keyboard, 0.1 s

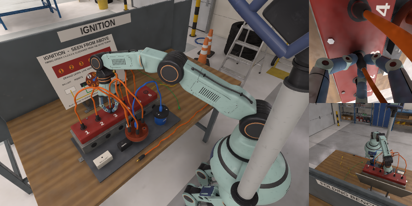R -226 650 628, 7 96 -29, 21 -30 -93, 12, tips 0 -14 146, 11 9 147, -9 9 146. Base. Camera 1621, 0 69 72, 100 -1 0

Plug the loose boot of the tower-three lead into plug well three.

> x12 thumb 0 -6 4 index 9 6 6 middle -8 6 6
